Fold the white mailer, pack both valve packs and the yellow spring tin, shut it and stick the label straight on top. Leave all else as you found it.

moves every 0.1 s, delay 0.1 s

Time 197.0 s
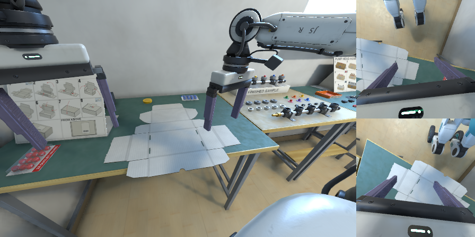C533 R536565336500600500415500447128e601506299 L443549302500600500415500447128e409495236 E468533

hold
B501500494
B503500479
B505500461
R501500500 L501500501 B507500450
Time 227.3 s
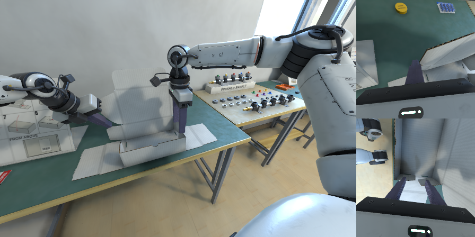C533 R498581352499600503469497595066e568510323 L422582353515582555594471519000e401510242 E468533

L528528465e497490489
L534511482
L537501491
L537502504
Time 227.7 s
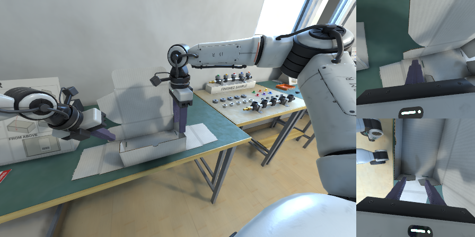C533 R498581351500600502469498595065e568510322 L434588340515584552594472519000e404504240 E468533

L534502515
L525502526
L515502532
L507502522
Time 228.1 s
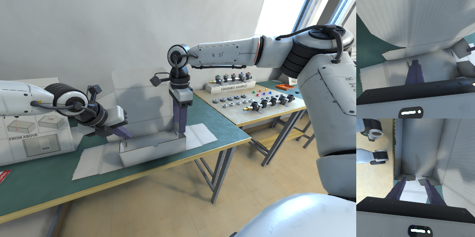C533 R498581351500600502469498595065e568510322 L447588348514585551594473519000e413507249 E468533

hold
L500501502
L500498500
L502484491
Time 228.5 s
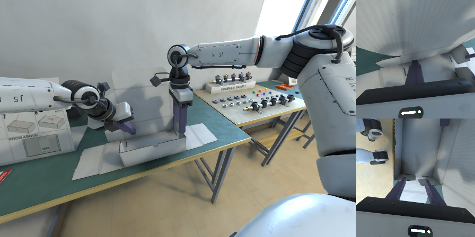C533 R498581351500600502469498595065e568510322 L449588351515585551594473519000e414508250 E468533

L501469481497499501500
L488468474487498504500
L474476471477497506500
L462487471473497506500
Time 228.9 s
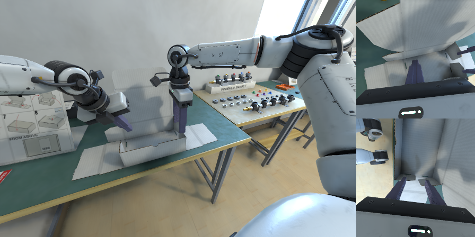C533 R498581351500600502469498595065e568510322 L445576342510591540595479524000e414501246 E468533

L457497472474497505500
L456508475481497503500
L456516479488499502500
L455520481492499502500
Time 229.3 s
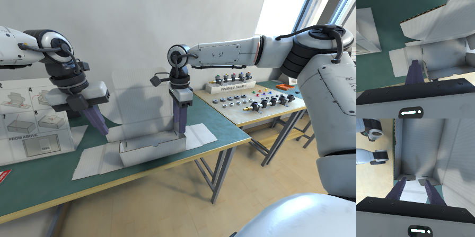C533 R498581351500600502469498595065e568510322 L427575330503599510594494532000e413506249 E468533

L456521483495499502500
L458522483496500501500
L460524484496500501500
L468531488496499501500e480520495
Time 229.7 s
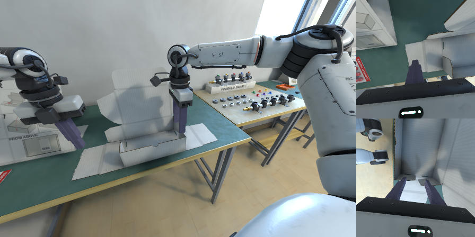C533 R498581351500600502469498595065e568510322 L408584321501600503594498533000e404511244 E468533

L478536492e481524498
L488525497499500501500e489515499
hold
L501501501
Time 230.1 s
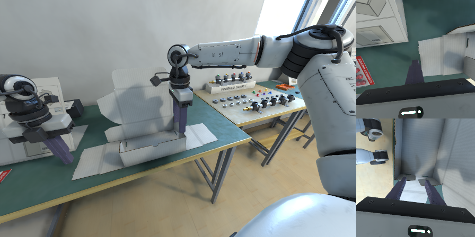C533 R498581351500600502469498595065e568510322 L400595318500600500594500533000e398517244 E468533

hold
hold
L506489514504501497500
L512478527509502495500
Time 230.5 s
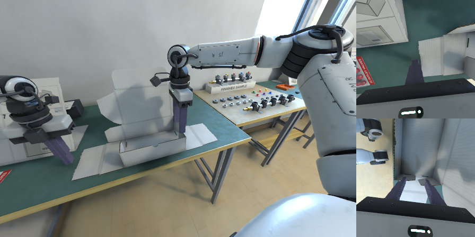C533 R498581351500600502469498595065e568510322 L400594318500600501594499533000e398517244 E468533

L513478534513502495500
L511484539516502495500
L507492543518502496500
L504498546520501498500
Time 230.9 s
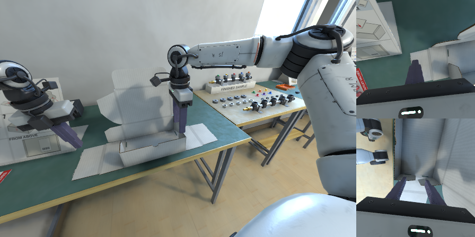C533 R498581351500600502469498595065e568510322 L405585334508597523595485528000e399517244 E468533

L503500547521501499500
L505501544520501498500
L515503532515503494500
L524504518510505491500
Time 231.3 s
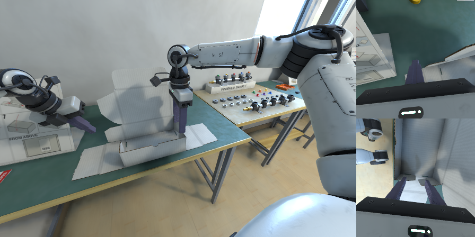C533 R498581351500600502469498595065e568510322 L408585352512586549595475520000e397523245 E468533

L528504512507506489500
L528504510506507489500
L528504510505507489500
L527503508504506490500
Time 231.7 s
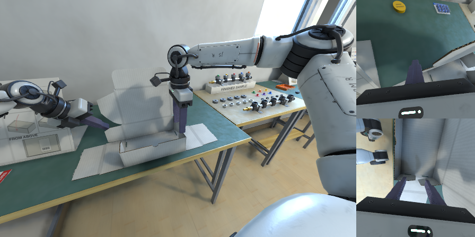C533 R498581351500600502469498595065e568510322 L421586357531577556590458508000e394531245 E468533

L519503499502503494500
L510503490e491495488
L502502486500500499500e489492485
L501503485
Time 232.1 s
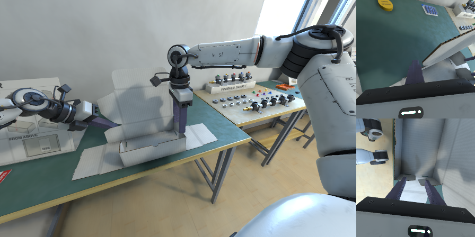C533 R498581351500600502469498595065e568510322 L428586355538572557587451503000e391530242 E468533

L501503485
L503503486
L503502492
L501502498
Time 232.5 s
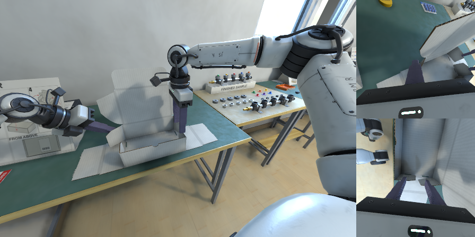C533 R498581351500600501469499595065e568510322 L428586349539572557587451503000e388528237 E468533

hold
hold
hold
L504504491496497506500
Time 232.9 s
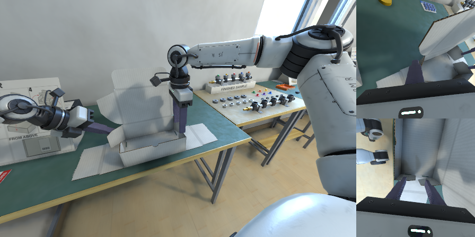C533 R498581351500600501469499595065e568510322 L429586348539572557587451503000e388528237 E468533

L508506481493493513500
L516506480492492515500
L523507485493492513500
L530505500495495508500
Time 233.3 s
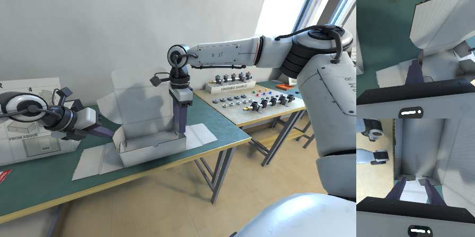C533 R498581351500600501469499595065e568510322 L434588341520582553593468516000e397511238 E468533

L534502515
L528502529
L520502535
L510501525
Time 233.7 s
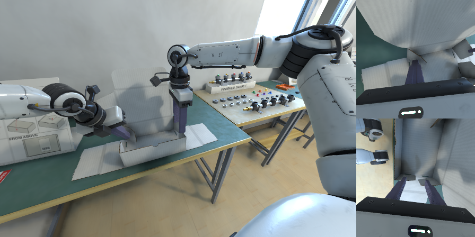C533 R498581351500600501469499595065e568510322 L446589348514585551594473519000e409512250 E468533

hold
hold
L499498500
L502483492499500500500
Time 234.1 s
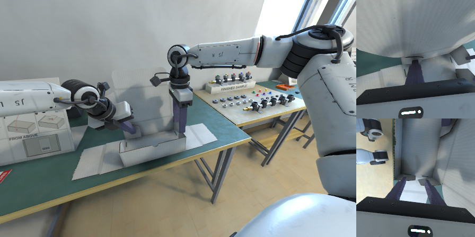C533 R498581351500600502469498595065e568510322 L448588352515585551594472519000e410513251 E468533

L502469481497499501500
L489468473487498504500
L474476469477497506500
L464488469473497506500
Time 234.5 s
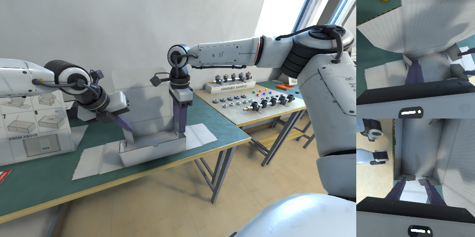C533 R498581351500600502469498595065e568510322 L445576343510591540595479525000e411506247 E468533

L459497470475497505500
L457507473481498504500e502507505
L456516477488499502500e490506498
L455520481493499502500
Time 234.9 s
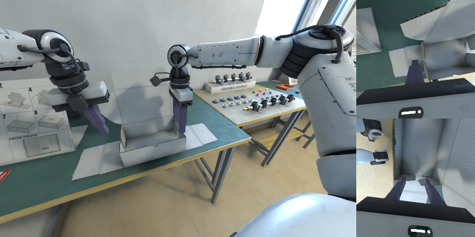C533 R498581351500600502469498595065e568510322 L427575330502599510595494532000e411508249 E468533

L457521483495499502500
L458522483495499501500
L459524483495499501500
L467531487
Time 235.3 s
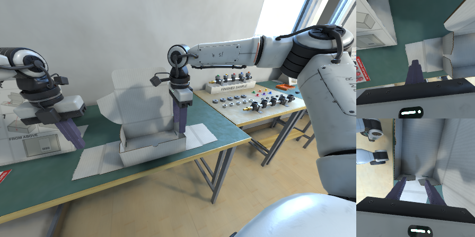C533 R498581351500600502469498595065e568510322 L408584321501600503594498534000e402512244 E468533

L478536492498500501500
L490524497
L497508501
hold
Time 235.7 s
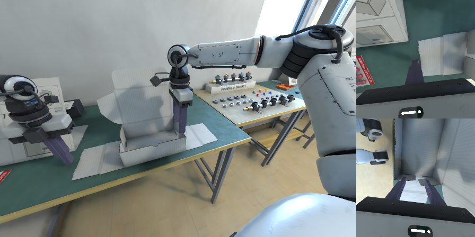C533 R498581351500600502469498595065e568510322 L400595318500600500594500534000e398517243 E468533

L500502501
hold
L500503502
L501511502499500500500
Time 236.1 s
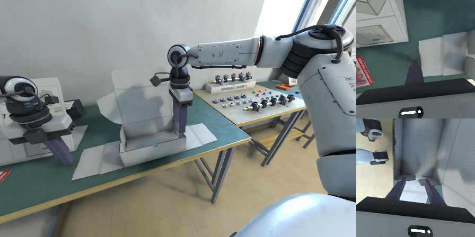C533 R498581351500600502469498595065e568510322 L400595318500600501594500534000e398517243 E468533

L502519502
L504515503
L506505504
L508503505
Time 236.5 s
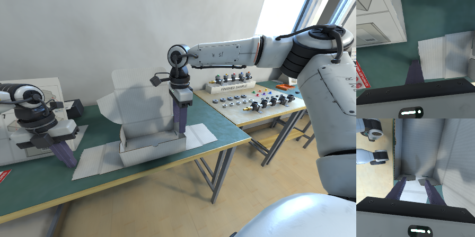C533 R498581351500600502469498595065e568510322 L401600318500600500594500534000e399519245 E468533

L507502504
L505500503
L504496503
L505489503
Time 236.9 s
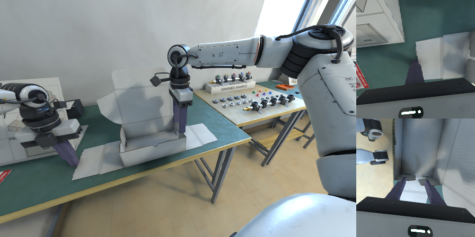C533 R499581351500600502469498595065e568510322 L402600319499600500594501534000e400518246 E468533

L507484504
L509483504
L510483505
L513485506
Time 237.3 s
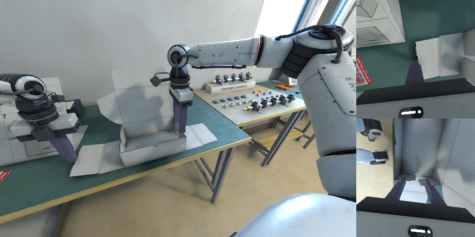C533 R499581351500600502469498595065e568510322 L403593319498600499594502534000e401515246 E468533

L515486507
L516487507
L517490508501501497500
L516498508503501492500e498499497
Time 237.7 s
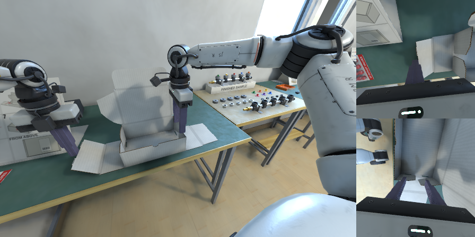C533 R498581351500600502469498595065e568510322 L408586321499600499594501534000e404513247 E468533

L515505507506501486500
L515509507508501483500
L513508506509500483500
L512507506508500484500
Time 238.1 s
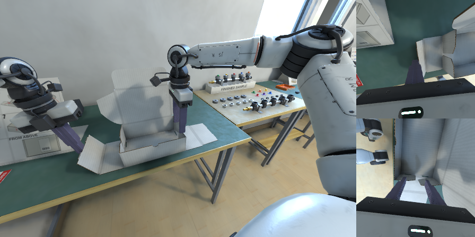C533 R498581351500600502469498595065e568510322 L414586323518598509592480532000e396516241 E468533

L511507506508501485500
L511508505509501485500
L512506505509501486540
L511496505508501492540
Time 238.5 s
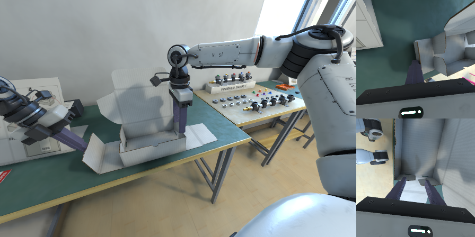C533 R498581351500600502469498595065e568510322 L418589324540589522585455527000e388524235 E468533

L510486505508501499540
L515483507506500502540
L521486508504500502526
L524489509503500501500
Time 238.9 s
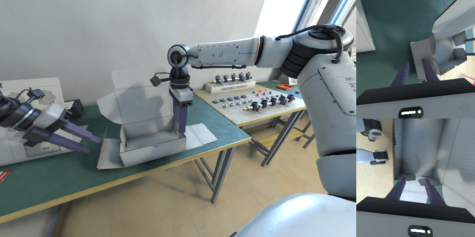C533 R498581351500600502469498595065e568510322 L424583327542585531584451522060e387520232 E468533

L525492510502501501500
L526495511
L526498511500500500493e513492512
L525501511
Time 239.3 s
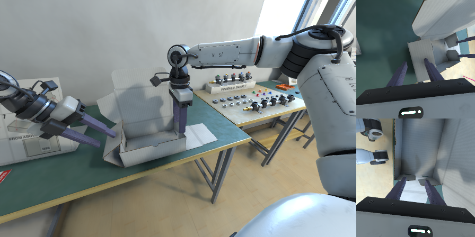C533 R498581351500600502469498595065e568510322 L435579330541585534585451520060e391517236 E468533

L524506510500500500489
L520513507500500502500
L516519503500499505493
L509520498501498510500
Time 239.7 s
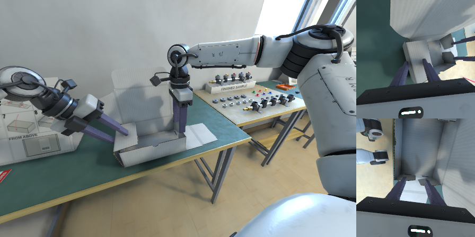C533 R498581351500600502469498595065e568510322 L445582334539585535586453520043e396515240 E468533

L504520494502497515490
L500516493503496517492
L501516492501496517490
L498517491500495517490
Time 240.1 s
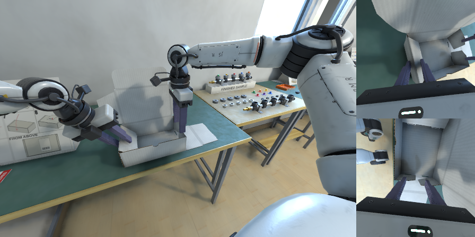C533 R498581351500600502469498595065e568510322 L447587332518589541593471523034e405503240 E468533

L496517491499494517490
L493516491498493518490
L492516490498493517490
L492518490497496512490
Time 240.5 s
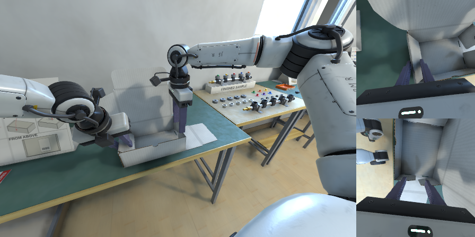C533 R498581351499600502469498595065e568510322 L447588330493589546595492531030e422492242 E468533

L492520490495498506490
L492521491494499503490
L492522491
L493521492494500502490
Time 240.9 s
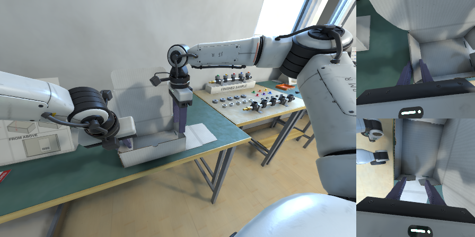C533 R498581351499600501469499595065e568510322 L446589330486587547594497534025e425491242 E468533

L494520492494500502490
L494519492494500501490
L495518492494500501490
L496517493494500501491
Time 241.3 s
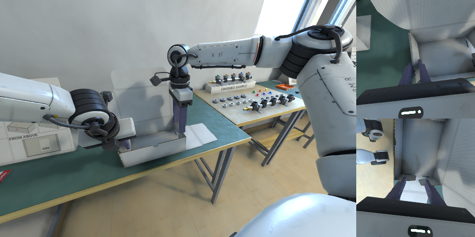C533 R498581351500600501469499595065e568510322 L445590329486587547594497534017e425491242 E468533

hold
hold
hold
hold
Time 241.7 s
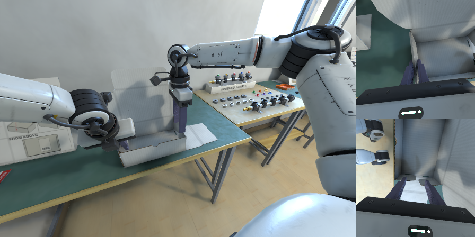C533 R498581351500600500469500595064e567510323 L445590329485588546594498534013e425491242 E468533

L499515494495500500490
hold
L500514495496500500497
hold
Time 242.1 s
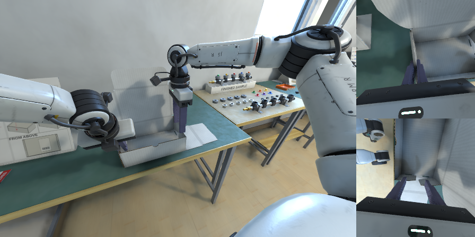C533 R498581351500600500469500595064e567510323 L445590329484588545594499534008e425491243 E468533

hold
hold
hold
hold
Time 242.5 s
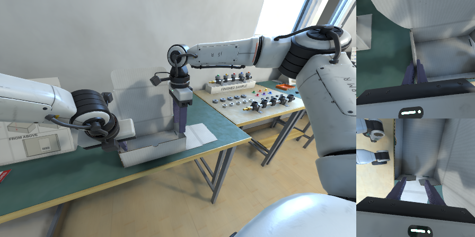C533 R498581351500600500469500595064e567510323 L444590329484588545594499534009e425491243 E468533

hold
hold
hold
hold
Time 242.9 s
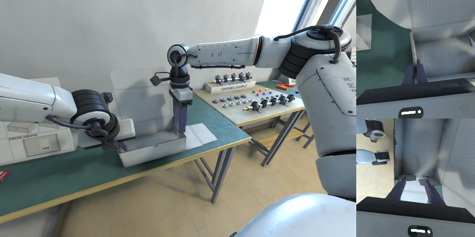C533 R498581351500600500469500595064e567510323 L444590329484588545594500534008e425491243 E468533

L501507498496500499516
L502501501
L502499502
L502500502
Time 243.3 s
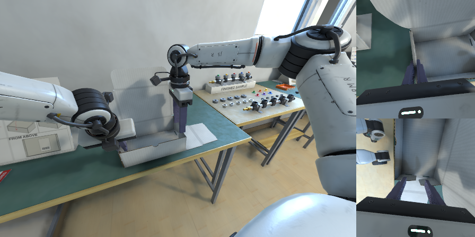C533 R499581351500600499469501595064e568510322 L445590329484588544594500534008e425492243 E468533

L504507499
L502514496498500499484
L500512496
L497506498
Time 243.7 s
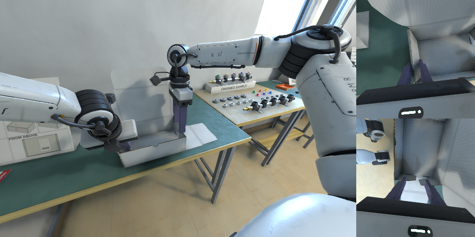C533 R498581351500600499469501595064e567510322 L446593328485589543594500534025e425493244 E468533

hold
hold
hold
L500502501499500500497
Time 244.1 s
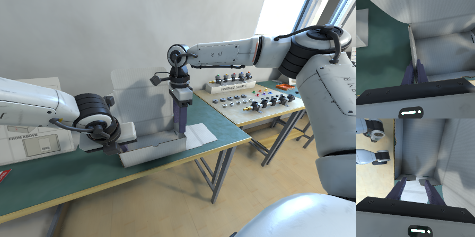C533 R499581351500600499469501595064e567510322 L445593327485589543594500534010e425493244 E468533

hold
hold
hold
hold
